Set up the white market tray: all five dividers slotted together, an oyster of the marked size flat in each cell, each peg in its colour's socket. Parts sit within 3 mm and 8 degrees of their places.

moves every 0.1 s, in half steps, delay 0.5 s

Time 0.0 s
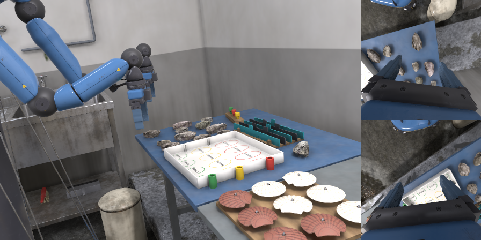C516 R455585538500600500507500600094e383549513 L452585652500600500507500600094e383552622

hold
B501500499
B504499498
B507498496
B511497494
B514497491
B517496489
B520495487
B523494486
B526494484
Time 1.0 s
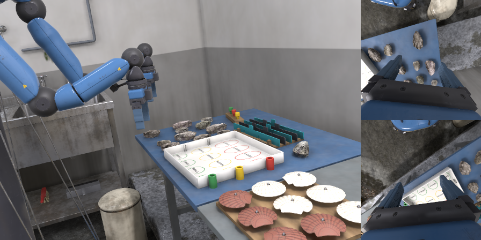C516 R458584536500600500508500600094e385549512 L456585650501600500508500600094e386552620

B528493483
B530493481
B532492480
B534492479
B534491479
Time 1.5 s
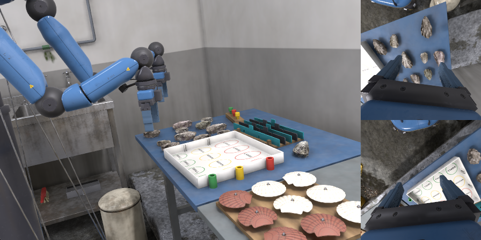C516 R469584524500600500514500599094e394549505 L474585638501600500514500599094e401552613

B535491478
B536491478
B536491478
R500500500 B536491478
B535491478
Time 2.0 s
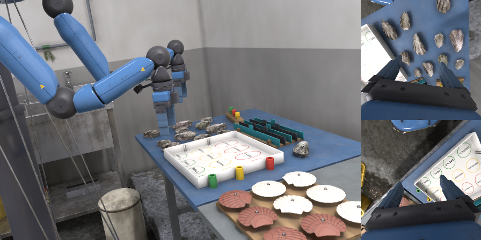C516 R483585508500600500521500598094e408549494 L496585622500600500521500598094e423552601

B534491478
B533491479
B532492480
B530493482
B527494483
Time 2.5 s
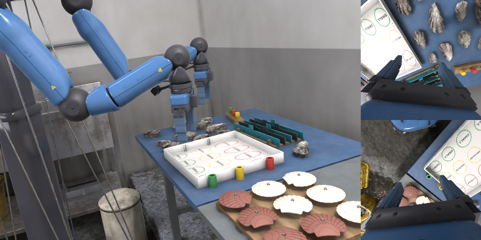C516 R498585488500600500529500596094e422549480 L521585600500600500529500596094e446552586

B525494484
B523494486
B520495488
B516496490
B513497491
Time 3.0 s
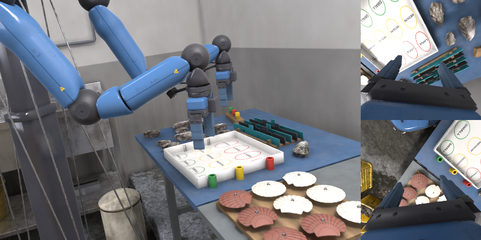C516 R510585468500600500537500593094e433549467 L542585578500600500537500593094e465552571

B510498494
B507499496
hold
hold
hold
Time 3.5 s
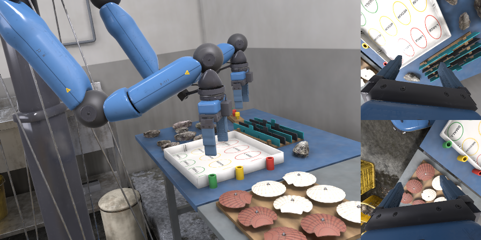C516 R515585458500600500540500592094e439549459 L552585566500600500540500592094e476552561

hold
hold
hold
R491496477495502497500 L505506515500506500500
R480490455490506494500 L510512537500512500460
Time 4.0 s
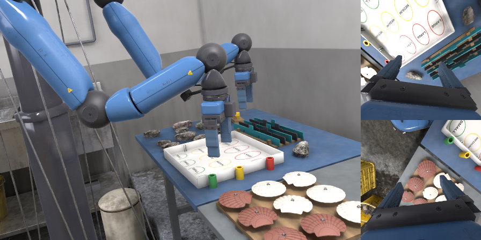C516 R516585456500600500541500591094e440549458 L553585565500600500541500591094e477552560

R465478432485510489500 L517518558500522500460
R453466414480512484500 L522524573500534500460
R444454404477514480500 L525528587500544500460
R442446402475516479500 L527530594500550500460
R440438405473518477500 L529532596502552500460
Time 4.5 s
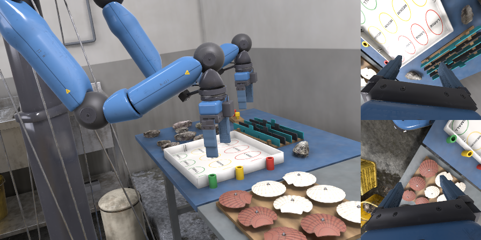C516 R513583449503600495544503590094e437550457 L555587570500600500547500588094e478551561

R441434407470518476500 L529532594502550500474
R440436403469518472500 L526526582502540500500
R441438398471518470500 L521520567502530498500
R441440398470518468500 L512514546500520498500
R441442396470518466500 L508508527500510500500
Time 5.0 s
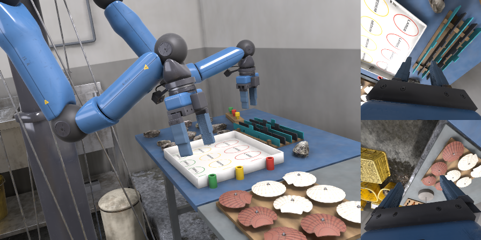C516 R499570426519595474556511582094e421556455 L562595592500600500577500563034e486547570

R441442396472516465500 L505502511
R441440398474514467500
R439440399476512466500
R439442401479510468500
R446448412482508475500
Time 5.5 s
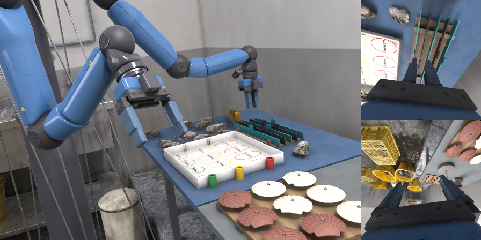C516 R482554399537575445573513567094e403559456 L567600608500600499591501542022e493540578

R455454426486506481500
R468468448491504486500
R481480467494502491500
R490490484
hold
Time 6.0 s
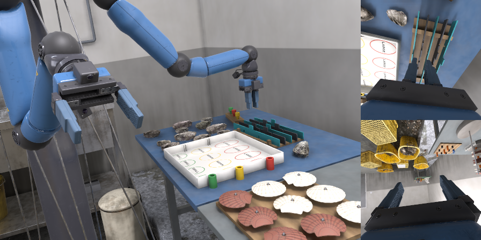C516 R465537371549548428582502557094e396559461 L567600608500600500591500542022e493540579

hold
hold
R500504500 L500504500
R500518500e500518500 L500518500e498520498
R500534500e500536500 L500534500e498538498
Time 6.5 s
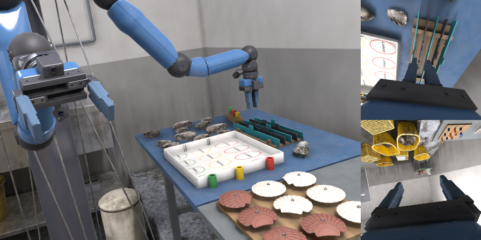C516 R461533364551542425583500556094e397559459 L567600608500600500591500542022e493540579

R500544500e498544502 L500544500e498544498
R500544500e497540505 L500544500e500542500
R500542500e498540502 L500542500e500540500
R500528500e505538495 L500528500e500538500
L500510500
hold
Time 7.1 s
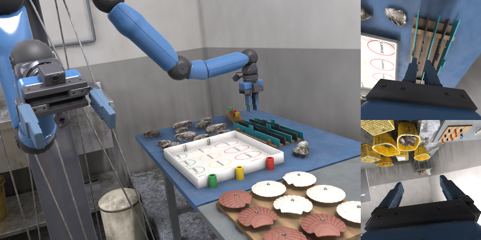C516 R461540364551542425583500556094e396566460 L567607608500600500591500542022e493546579

hold
R498502500
hold
L500504500
L500520500
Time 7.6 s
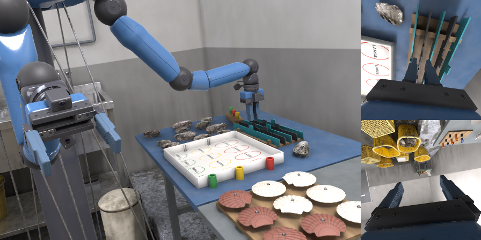C516 R461546364551542425583500556094e397573459 L567613608500600500591500542022e493553579

L502536500
L502540500
L500534500
L500518500
L500504500
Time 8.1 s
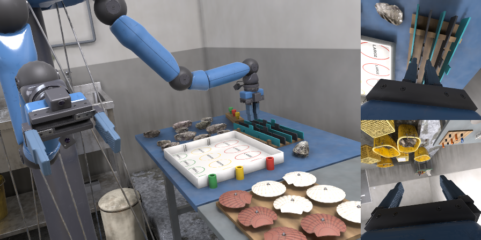C516 R461546364551542425583500556094e397573459 L567614608500600500591500542022e493553579

hold
L498500500502500500478
hold
R500500500
hold
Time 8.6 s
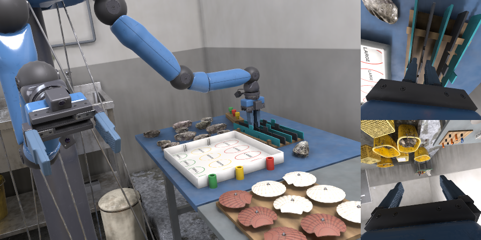C516 R461546365551543425583500556094e397573459 L568622608500600500591500542022e494552579

hold
hold
hold
hold
L500480500
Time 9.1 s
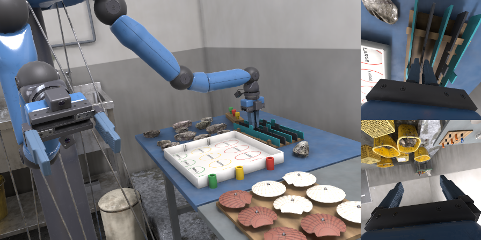C516 R461546364551542425583500556094e397573459 L568622608500600501591500542003e494553579

L500460500
L500442498
L492434492
L462446467498500500500
L432468441498502500500
L414490427
L412502423498502500500
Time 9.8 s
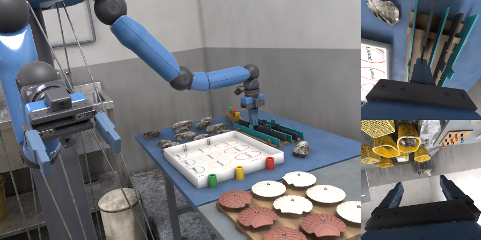C516 R461546364551543425583500556094e397573459 L568617608500600501591500542003e493554578

L412508423
L412510423
L412512423498502500500
L410510424496502501500
L410510424496502501500
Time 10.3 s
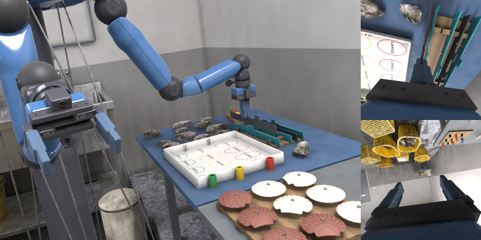C516 R461546364551543425583500556094e397573459 L552607595501600500591499541003e475565569

L412510423
L412510423498502500500
L414510427
L424510435
L437508446
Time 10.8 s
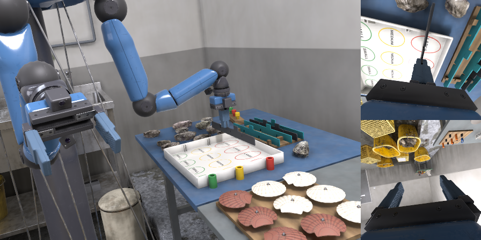C516 R461546364551543425583500556094e397573459 L525609572501600499592500539003e449572559

L455508463
L475508479
L490504490
hold
hold
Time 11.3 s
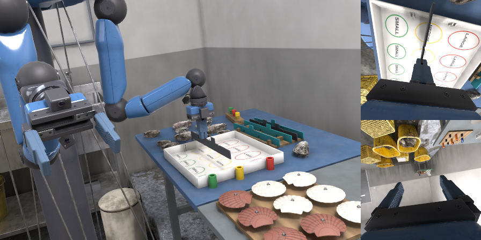C516 R461546364551542425583500556094e397573459 L505611555501600498592500539003e425571558

hold
L498500500500502498500
hold
L500500500500500500500
hold
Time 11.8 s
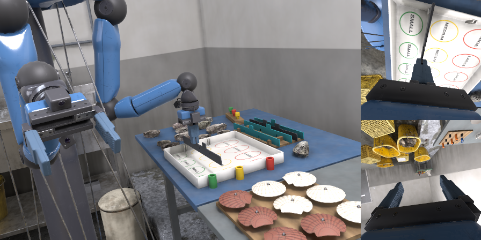C516 R461546364551543425583500556094e397573459 L500613551501600498592500539003e422571559

hold
hold
L500500500
L502504500
L504508499
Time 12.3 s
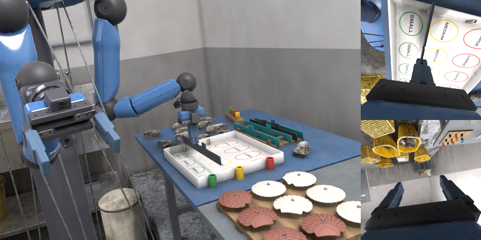C516 R461546364551543425583500556094e397573459 L500613551501600498592500538003e421570560

L502508500
L500508502
L497508505
L497508505
L498510502
L500510500
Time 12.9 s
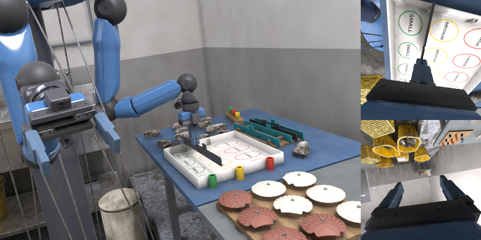C516 R461546364551542425583500556094e397573459 L500614551501600498592500538003e422571560

L500510500
L500512500
L500512500
L500510500502500502500
L500510500
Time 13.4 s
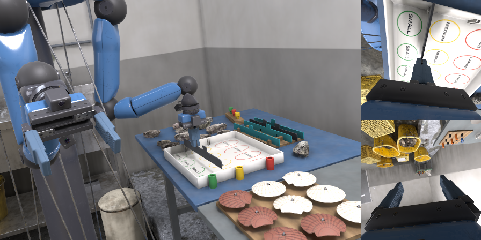C516 R461546364551543425583500556094e397573459 L500617552501600498592500538003e421570559

L500510500
L500510500502498500500
L500510500
L500510500
L500510500500500502500
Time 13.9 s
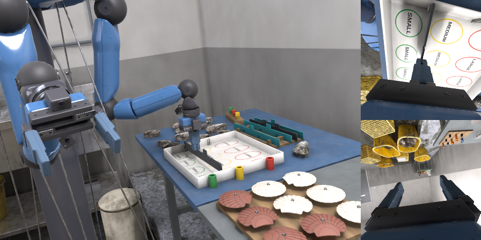C516 R461546364551543425583500556094e397573459 L500620551500600499593500538003e421570560

L502510500502500502500
L502506500
hold
hold
hold
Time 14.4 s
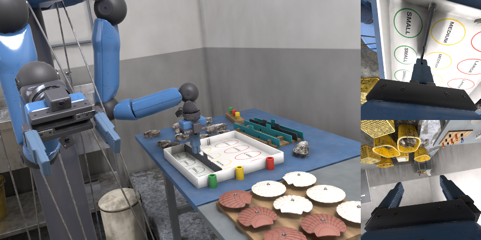C516 R461546364551542425583500556094e397573459 L500623551500600500592500538003e421570560

L500500500
hold
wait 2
L502500500500500500515
hold
hold
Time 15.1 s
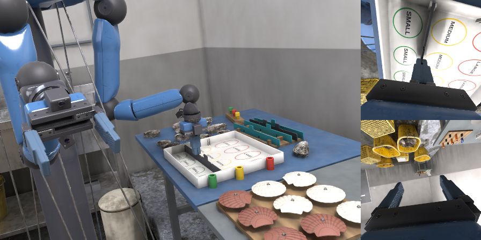C516 R461546364551543425583500556094e397573459 L500624551500600501592500538003e421570560

L500500500
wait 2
L500494500
L500476500
L506458507
L528450525500498500500
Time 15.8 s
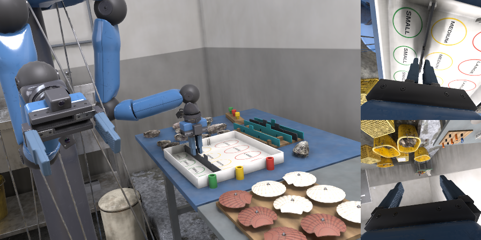C516 R461546364551543425583500556094e397573459 L500624551500600501592500538018e421570560

L555456543
L577474561502500498500
L590494573502500498504
L597500577502498498500
L597502577502498498500
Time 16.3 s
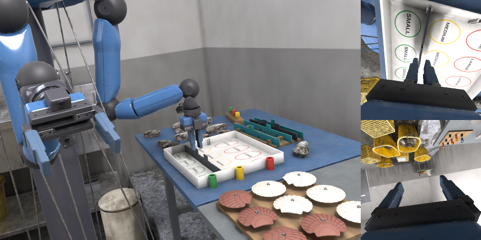C516 R460546364551542425583500556094e397573459 L505614555500600501592500539018e425571559

L595502578503498495500
L594502576
L596502575501498496500
L597502577503498495500
L597502577503500495500
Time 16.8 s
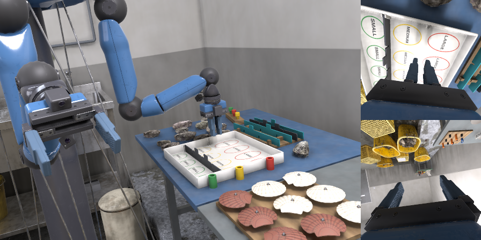C516 R461546364551543425583500556094e397573459 L527613573502600501592498540018e450572559

L596502575501500496500
L594502576501498496500
L592500572
L584500564503498497500
L569500553
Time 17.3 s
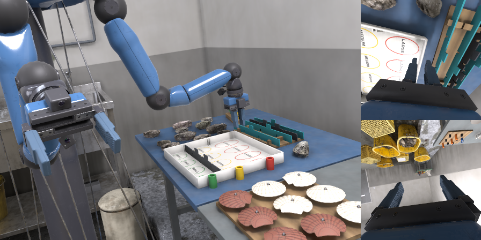C516 R461546364551543425583500556094e397573459 L557613596505600502591494541022e475565569

L545502535502500498500
L527500519
L511500506
hold
hold
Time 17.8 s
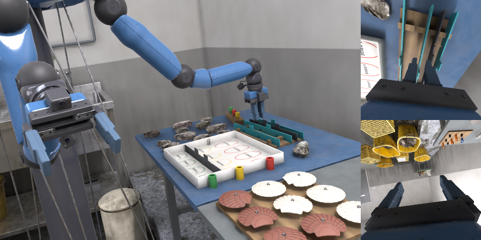C516 R461546365551542425583500556094e397573459 L579613613507600504590492542022e499548581

hold
hold
hold
hold
L500518498
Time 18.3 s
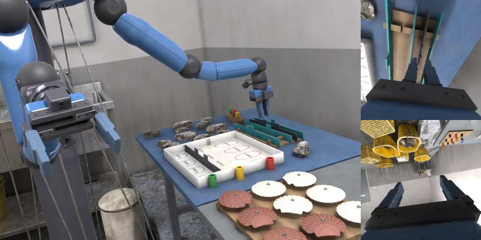C516 R461546364551543425583500556094e397573459 L581613615508600504590492542022e503543583

L499538496
L502542498500502498500
L502534500
L500518500500500500500
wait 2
L498500500500500500478
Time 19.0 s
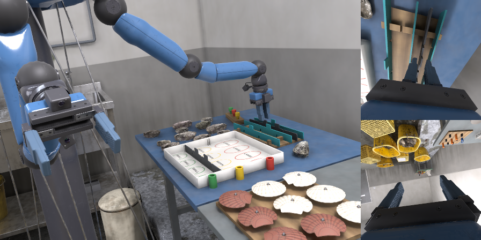C516 R461546364551543425583500556094e397573459 L581619614508600504591492542022e504542583

hold
hold
hold
hold
hold
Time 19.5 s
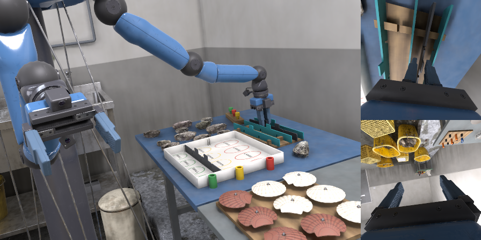C516 R461546364551542425583500556094e397573459 L581623614508600504591491541022e505541583

hold
hold
L500480500
L500460500
L500442498
L494432493
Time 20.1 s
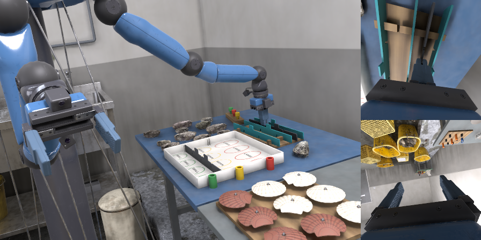C516 R461546364551543425583500556094e397573459 L581623614508600504591492541003e505541584

L469446470
L441466443498500502500
L425488426497502503500
L417502420495502505500
L414510416495502505500
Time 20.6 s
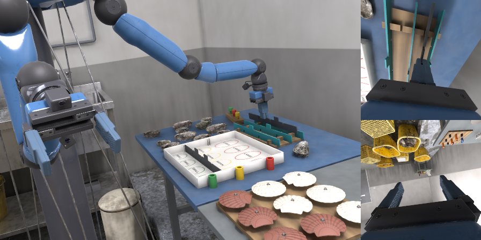C516 R461546364551543425583500556094e397573459 L580611614508600504591491541003e501545582

L415512418
L415514418495502505500
L414512416495502505500
L416512416495502505500
L417512418
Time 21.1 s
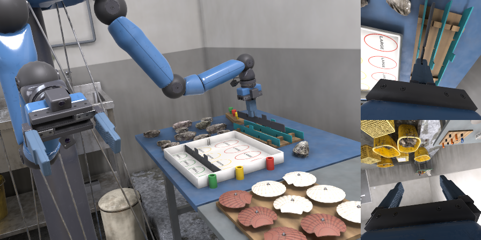C516 R461546364551543425583500556094e397573459 L558608592506600501591494540003e482562570

L425510426497502503500
L435510438
L454510457497500503500
L472508475
L487506488
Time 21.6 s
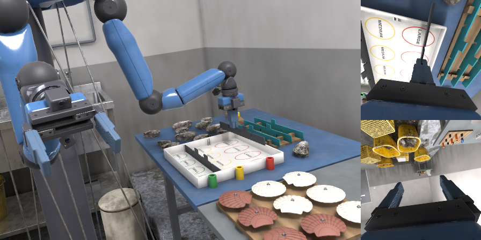C516 R461546364551543425583500556094e397573459 L537610572503600499592498539003e459571561

hold
hold
hold
hold
hold
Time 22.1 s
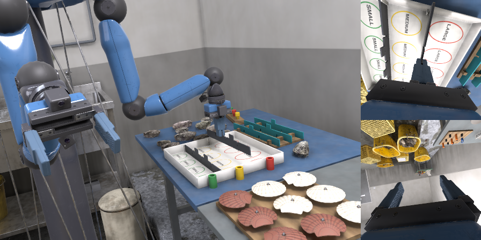C516 R461546364551542425583500556094e397573459 L526612562501600497592500539003e447572558

hold
L500500498
L500502498
L500506498
L500508500
L500508500
L498508502
L499508504
L498508502
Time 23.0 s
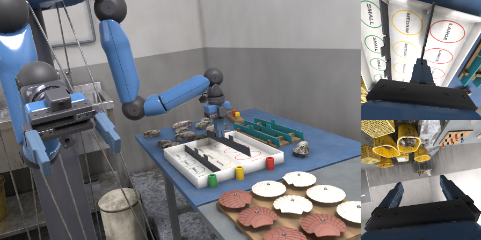C516 R461546364551543425583500556094e397573459 L526613562501600497592500539003e447572558

L498510502
L498512502
L498512502
L498510500502500500500
L498510500502500502500
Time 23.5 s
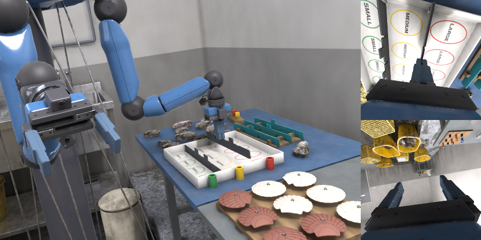C516 R461546364551543425583500556094e397573459 L526615562502600496592500539003e446572558

L500512500502500502500
L500512502
L500510502
L500510500502500502500
L498510500
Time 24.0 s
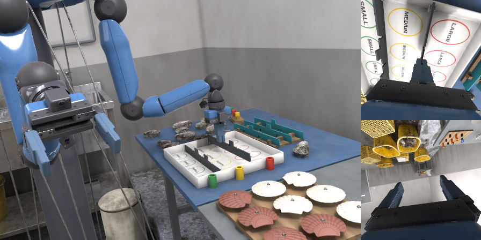C516 R461546364551543425583500556094e397573459 L525618562502600497592499538003e446573558

L500510500
L500512500502500500500
L500508500
hold
L500500500
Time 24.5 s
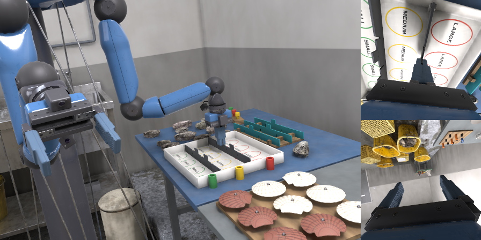C516 R461546364551543425583500556094e397573459 L526622562500600499592500538003e446573558

hold
hold
L500500500500500500515
hold
hold
hold
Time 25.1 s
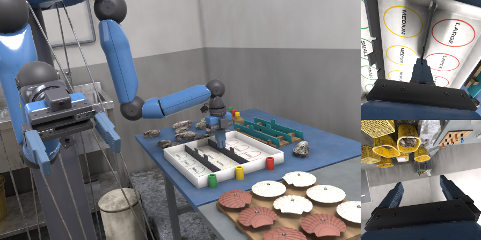C516 R461546364551542425583500556094e397573459 L526624562501600500592499538003e446573558

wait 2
L500490500
L500472500
L508458508
L522450524
L540458544500498502504
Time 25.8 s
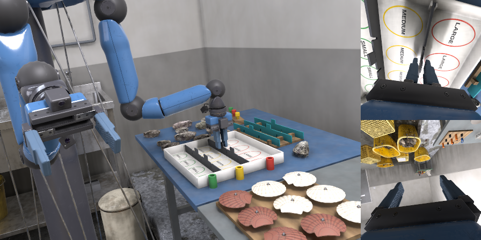C516 R461546364551543425583500556094e397573459 L526624562500600500592500538018e446573558

L561478564
L574496578500498500500
L577502581500498500500
L575502580500498500500
L575500580
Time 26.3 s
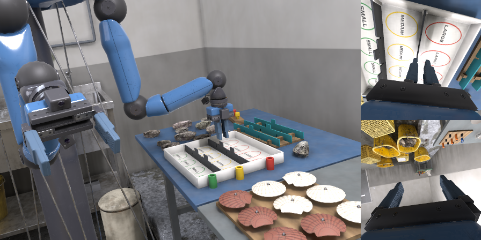C516 R461546364551542425583500556094e397573459 L530613567500600500592499539018e453572559

L570500575502498498500
L559502563
L545502547500498500500
L531500530
L518500517
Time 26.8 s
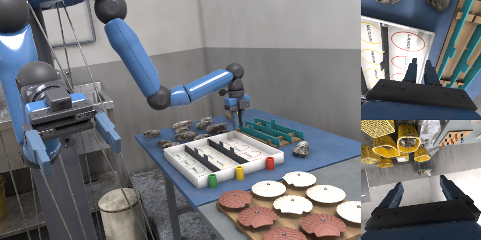C516 R461546364551543425583500556094e397573459 L553613591500600500591500540022e475565567

hold
L500498500
hold
hold
hold
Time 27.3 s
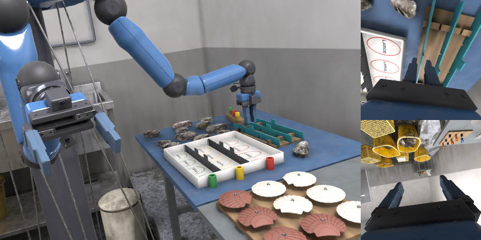C516 R461546365551542425583500556094e397573459 L563614600499600499591501541022e488558574

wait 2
L500518502
L498536502502498500500
L498540502
L500534500500500500500
L500518500
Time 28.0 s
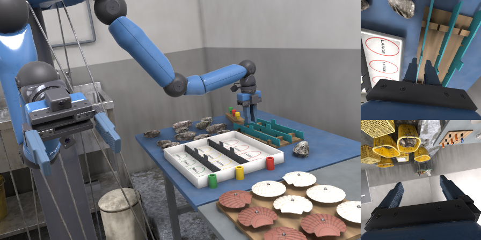C516 R461546364551543425583500556094e397573459 L563614600500600500591500541022e487558574

hold
hold
L500498500500500500478
L500500500
hold
